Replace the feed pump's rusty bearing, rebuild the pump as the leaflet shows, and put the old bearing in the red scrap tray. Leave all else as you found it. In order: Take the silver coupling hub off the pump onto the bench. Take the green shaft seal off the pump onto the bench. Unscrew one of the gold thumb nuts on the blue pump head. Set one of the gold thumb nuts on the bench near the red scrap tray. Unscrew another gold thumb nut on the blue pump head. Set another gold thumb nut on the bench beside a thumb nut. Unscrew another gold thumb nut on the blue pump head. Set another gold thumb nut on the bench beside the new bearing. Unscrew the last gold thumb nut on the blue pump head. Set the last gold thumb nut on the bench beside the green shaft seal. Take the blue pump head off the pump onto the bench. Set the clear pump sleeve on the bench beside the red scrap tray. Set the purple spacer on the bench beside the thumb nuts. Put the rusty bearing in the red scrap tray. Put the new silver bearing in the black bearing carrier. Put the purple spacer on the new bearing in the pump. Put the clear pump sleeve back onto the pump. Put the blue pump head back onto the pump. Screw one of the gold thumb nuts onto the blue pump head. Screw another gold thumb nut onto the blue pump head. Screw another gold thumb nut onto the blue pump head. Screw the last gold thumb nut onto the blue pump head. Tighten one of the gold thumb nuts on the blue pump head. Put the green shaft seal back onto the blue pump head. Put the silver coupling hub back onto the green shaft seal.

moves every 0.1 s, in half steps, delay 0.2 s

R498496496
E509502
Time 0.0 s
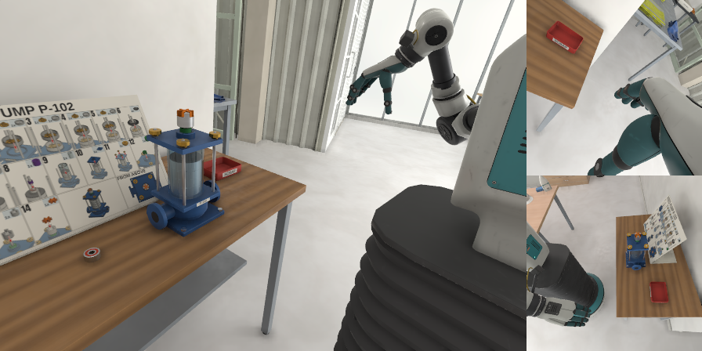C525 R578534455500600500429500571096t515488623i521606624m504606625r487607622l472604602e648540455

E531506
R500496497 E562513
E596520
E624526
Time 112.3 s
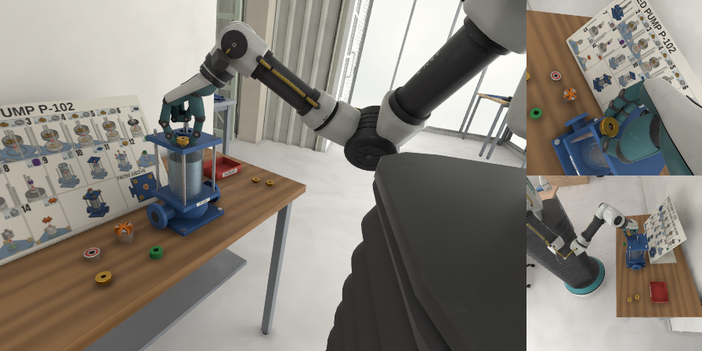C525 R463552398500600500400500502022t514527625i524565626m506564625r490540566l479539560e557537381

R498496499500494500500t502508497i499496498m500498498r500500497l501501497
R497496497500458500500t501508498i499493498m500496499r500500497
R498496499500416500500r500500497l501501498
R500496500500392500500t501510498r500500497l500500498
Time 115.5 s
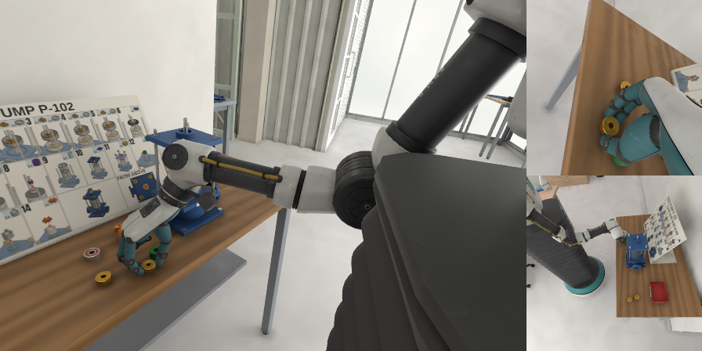C525 R454607362500600500417500445020t514529624i524565625m506563624r490543556l478542551e544548347

Rt501506498i499496499m500498499
R501500498500498500500t501500500i500499500m500499500
Rt500498500i500502500m500502500
R501498498500500500500t500496500i500504500m500504500
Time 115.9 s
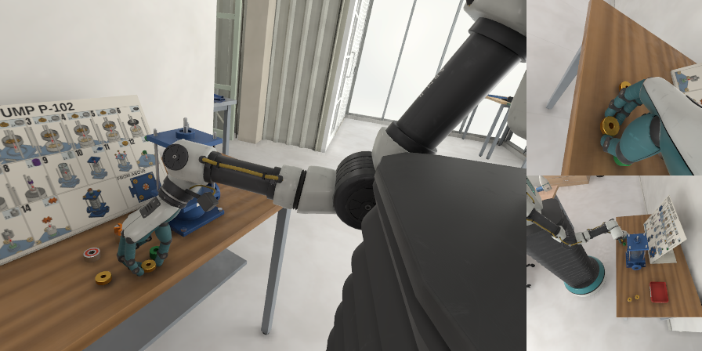C525 R454607362500600500417500445021t514529624i524566625m506564624r490543556l478542551e544548347

R501486498500502500500t500488500i500511500m500511500r500499502l500499501
R501470498t501475500i500523500m500522500r501496503l500499503
R500448500500504500500t501481500i500516500m500518501r500499505l500499503
R502430501500508500500t500490500i500507500m500510500r500499504l501499506
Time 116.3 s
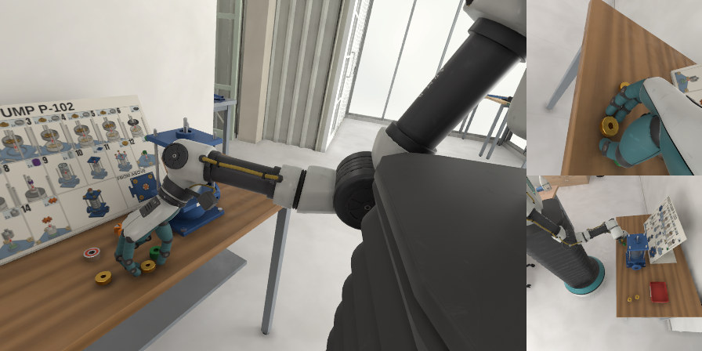C525 R454606362500600500416500445038t514521624i524575625m506573625r490542557l478541552e545548347

R502412507500516500500t500499500m500502500r500501505
R503400513500524500500l500500503
R505392522500530500500r500500502l500500502
R506390531500534500500r500500502
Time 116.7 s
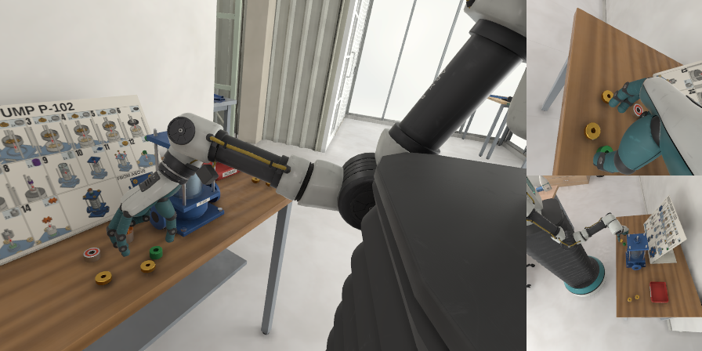C525 R454591363500600500412500452065t515506624i524587626m506587625r490541563l479540558e546549348

R505394538500536500500
R504398545500538500500r500500502l501499501
R505406553501540498500r500499501
R507414558501540498500
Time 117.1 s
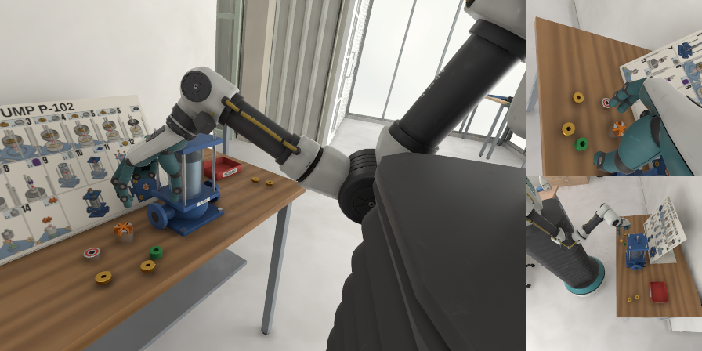C525 R455570370499600500403499474065t515507624i524587626m506587625r490541565l478540559e547548351

R509418562500538500500
R509422567500538500500
R510426576500538500500
R511430584500538500500
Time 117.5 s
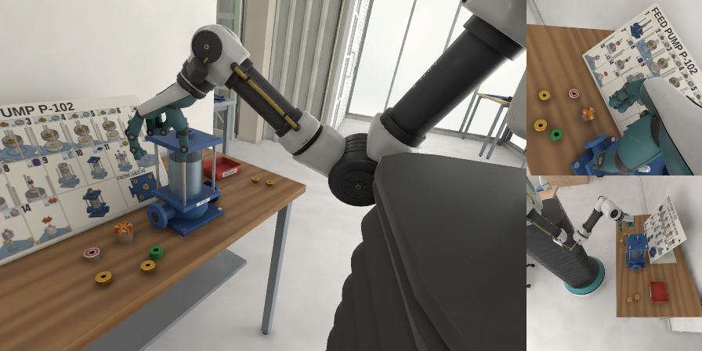C525 R456553383500600500400500502065t515507624i524587626m506587625r490540566l479539560e545545360

R511438587500536500500
R513448585501532498500
R511464579501524498500
R510480570500518500500
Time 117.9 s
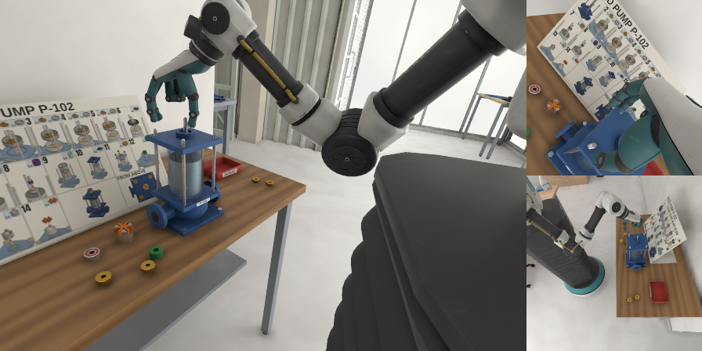C525 R458540400500600500404500528065t515507624i524587626m506587625r490540566l479539560e545538374

R508502553500514500500
R506520534500510500500
R503540515
R502554504502502501500
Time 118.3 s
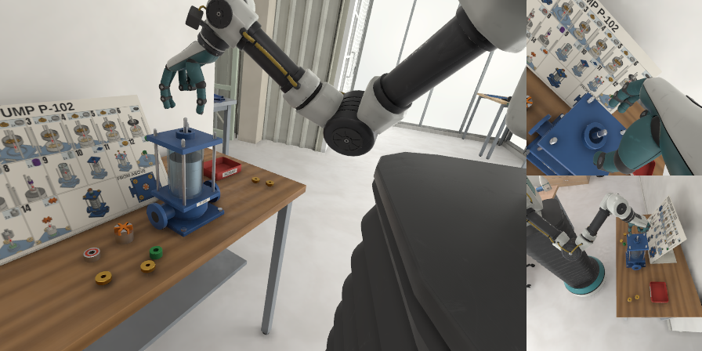C525 R460538414500600499408500539065t515507624i524587626m506587625r490540566l479539560e547532384

R503556497
R503550497
R501534496
R500522497
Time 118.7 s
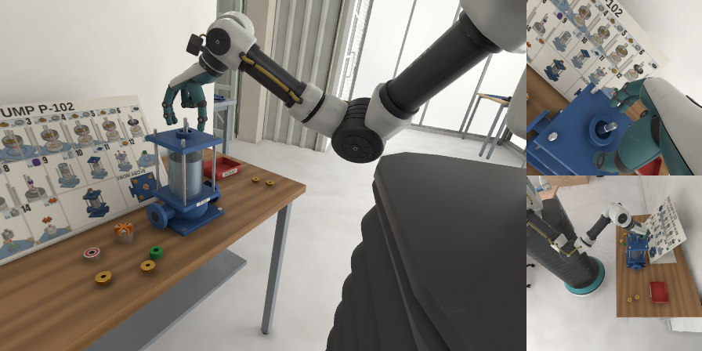C525 R460549415500600500409500541065t515507624i524587626m506587625r490540566l479539560e551534383

R501510498
hold
Ri499500500
hold
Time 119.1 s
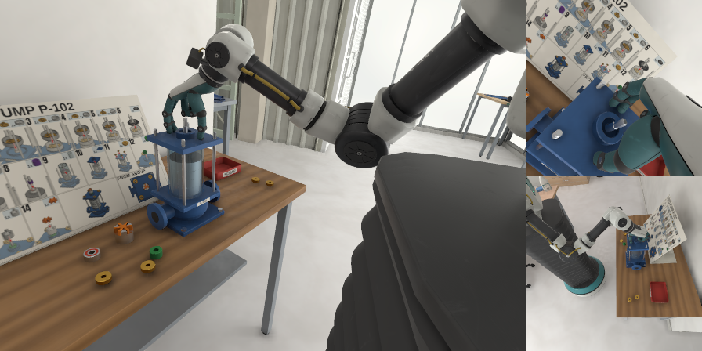C525 R460553415499600500409499541065t515507624i524587626m506586625r490540566l479539560e552536381

hold
Rt500512500i500489500m500488500
R501504498501498498500
Rt500512500i500489500m500488500
R500504497500500500500t500511500i500488500m500488500
Rt500510500i500488500m500490500
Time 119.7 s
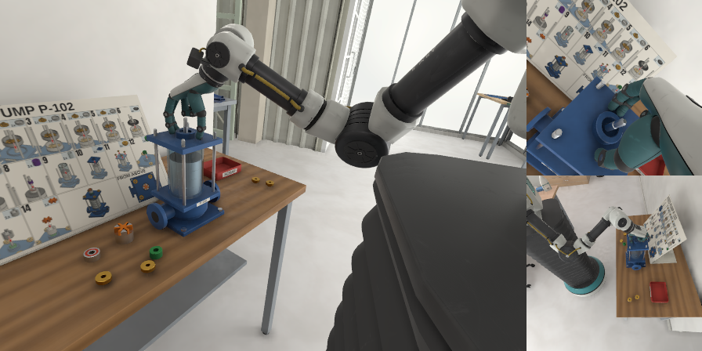C525 R460553415500600500409500540051t515512624i524579626m506578625r490540566l479539560e552536381

Rt500511500i500499500m500501500
Rt501506499i499494499m500497499l500500499
Rt502519495i499488496m500490496r500500498l500500498
Rt503531490i498480494m499483493r500500497l500500497
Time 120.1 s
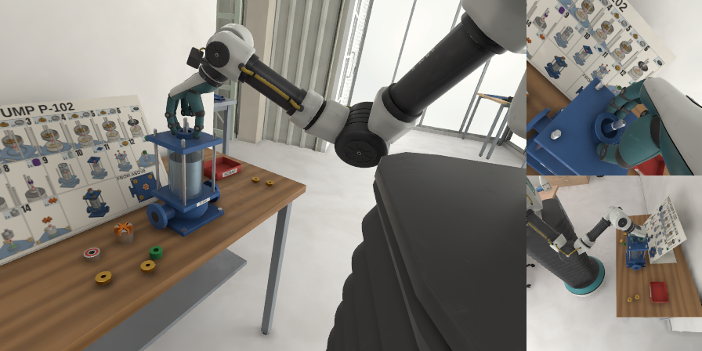C525 R460553415499600500409499540038t515518625i524572626m506570626r490540566l479539560e552536381

Rt504535488i498479494m499482493r500500497l501500497
Rt504536488i497479494r500500497
R501502496t504535488r500500497l501501497
R501492496r500500497
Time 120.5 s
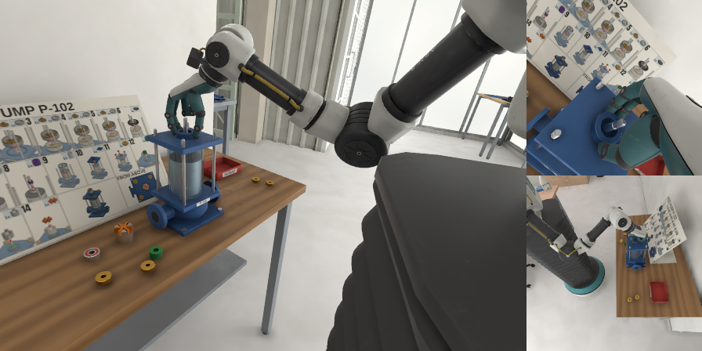C525 R460553415500600500409500541034t515520624i524571625m506568625r490540563l479539557e552536381

R501480496
R501464496r500501497l500500498
R501448496
R503444497500500500500
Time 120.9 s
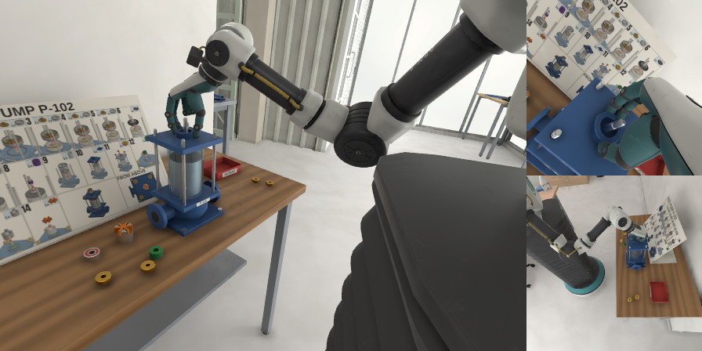C525 R460552415500600500409500541034t515520624i524571626m506568625r490540560l479540554e552536381

R501444496r499501498l500501499
R501446498
R500448497
R501458498r500502499l500501499
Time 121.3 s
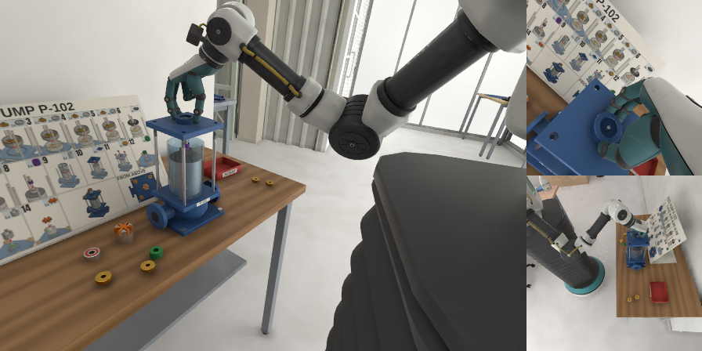C525 R460543415500600500409500541034t515520624i524571626m506568625r490541557l479540552e549533384

R503472497
R503482497
hold
hold
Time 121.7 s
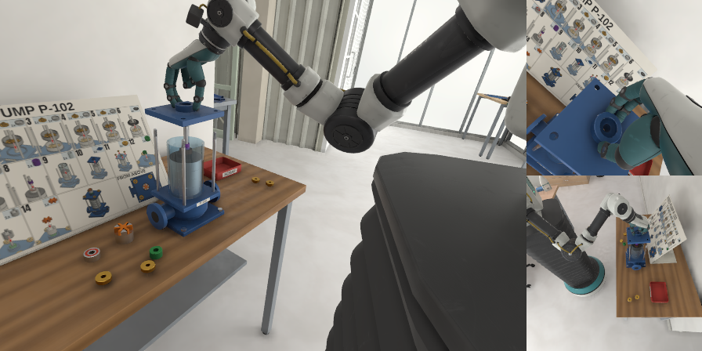C525 R460536415500600500409500541034t515520624i524571626m506568625r490543556l478542551e547531386

hold
hold
hold
R501492496
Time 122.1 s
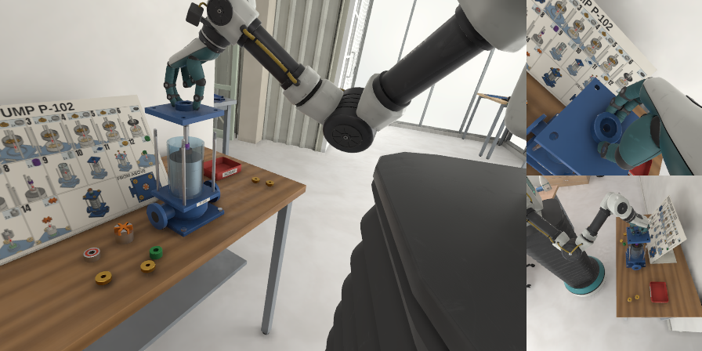C525 R460536415500600500409500541034t515520624i524571626m506568625r490543556l478542551e547530386

hold
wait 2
R502482504
R502472517
R505468538
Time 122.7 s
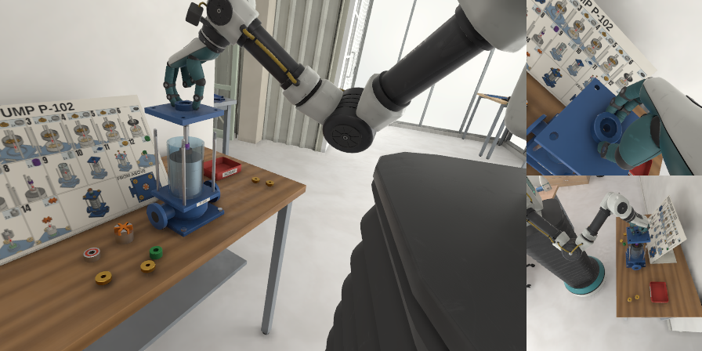C525 R460536415500600500409500541034t515520624i524571626m506568625r490543556l478542551e547530385

R510474557
R520484579
R534498590
R553518587
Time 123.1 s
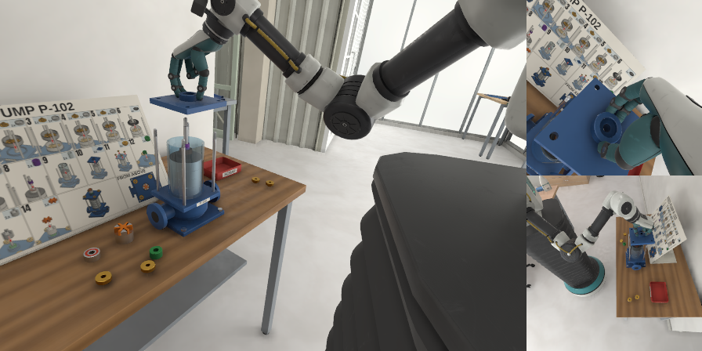C525 R461532422500600500409500540034t515520624i524571626m506568625r490543556l478542551e548525391

R566536577t502535488m500484494
R575554557
R578566541
R575576523
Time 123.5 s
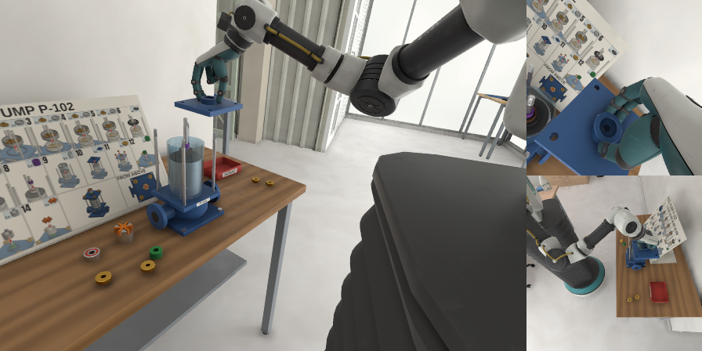C525 R469536440500600500409501540034t515520624i524571626m506568625r490543556l478542551e562515403

R569584510
R561590501
R554596498t506535488
R545602496502500501500
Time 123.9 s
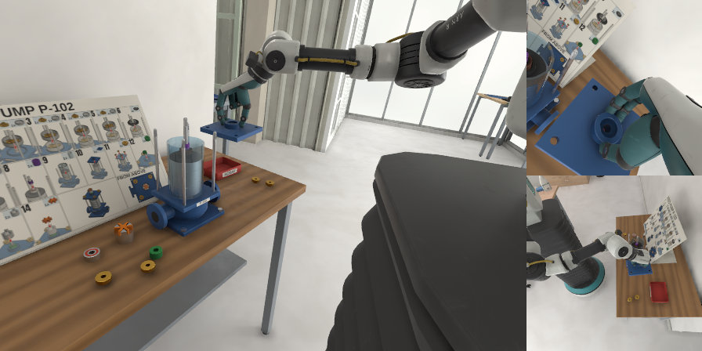C525 R486555447500600500408500540034t512521624i524571626m506569625r490543556l478542551e583501410

R539602493
R530602491
R522598492
R512588495
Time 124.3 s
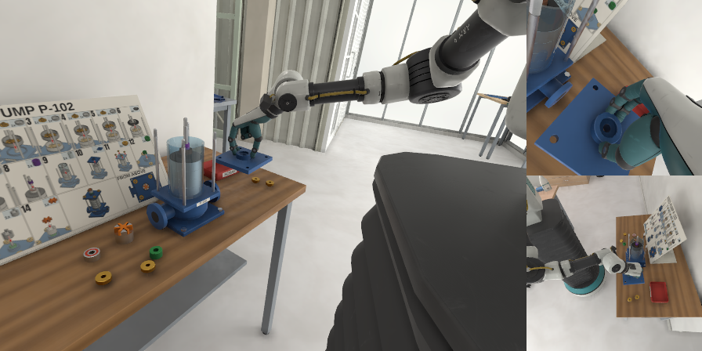C525 R495577446500600500408500540034t513520624i524571626m506568625r490543556l478542551e589508405

R507574495
R503560497
R501548496
R501534496
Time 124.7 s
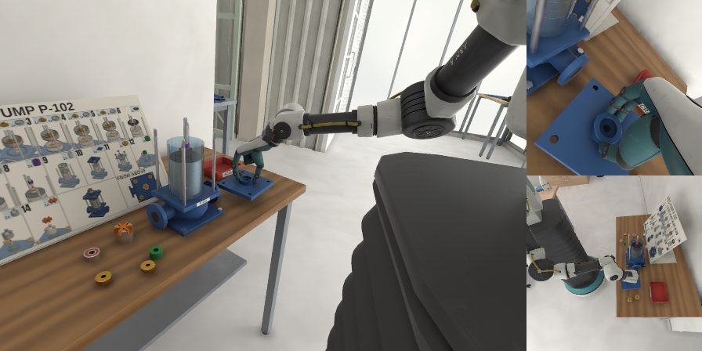C525 R497595446500600500408500540034t513520624i524571626m506568625r490543556l478542551e586524395

R501518496
R500504497t506535488
hold
hold
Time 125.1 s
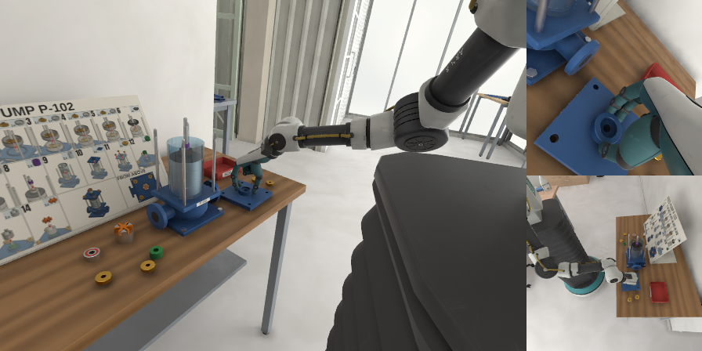C525 R497602446500600500408500540034t513520624i524571626m506568625r490543556l478542551e582529391

R500500497t504527493i498484496m500487496
R500498497500498500500t501509499i499494499m500496499
R500498497500500500500t500499500i500501500m500501500
R501496498t500498500i500503500m500503500
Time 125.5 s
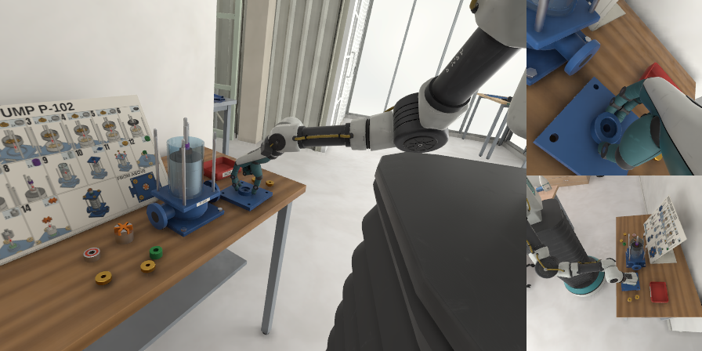C525 R497603446500600501408499540035t514520624i524571626m507568625r490543556l478542551e582530391

R501486498t500496500i500505500m500505500
R500470497t501487499i499516499m500518499r500498504l500500503
R501448496t501477499i499525499m500527499r500499504l500499503
R498428493t501474498i500527498m500530499r500498506l501498506
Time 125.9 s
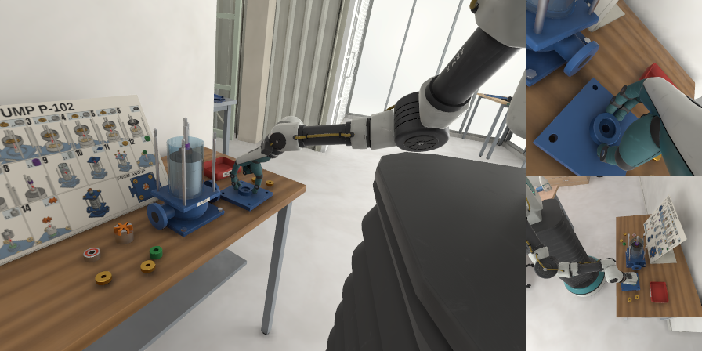C525 R497601446500600500408499540044t514516625i524576626m506573626r490543556l478542551e582529391

R496412483m500519500r500500504l500499503
R489400473t500492499i500507499r500500503l500500503
R482396459r500500502l500500502
R474398450r500500502
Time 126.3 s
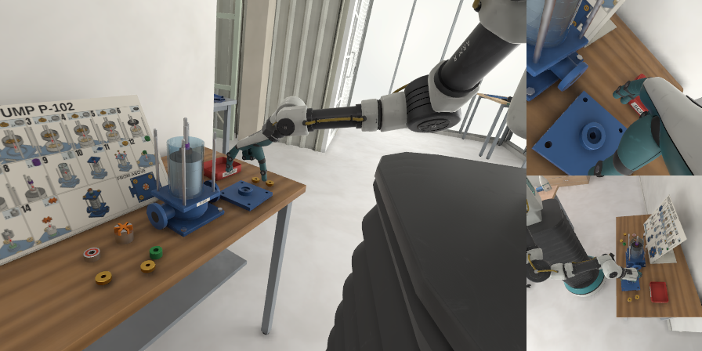C525 R497587444499600501408499540096t515488623i524605624m507606625r490541563l478540557e588521397

R466402444r500500502
R457404442l501500501
R449408440r500499501
R443414443r500499501l500499501
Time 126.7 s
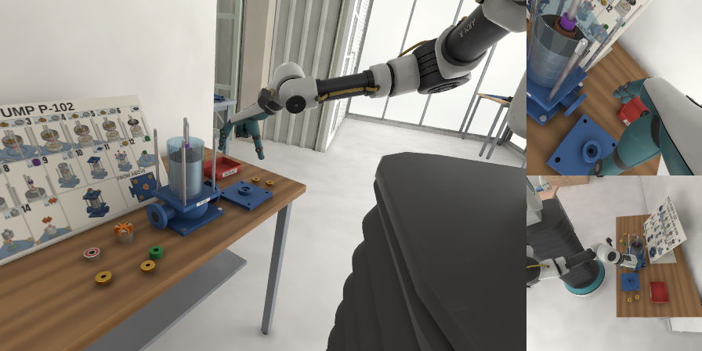C525 R491567434499600501408499540096t515487623i524606624m507606625r490541565l478540558e592503407

R438422446
R431426448
R427434453
R429444460
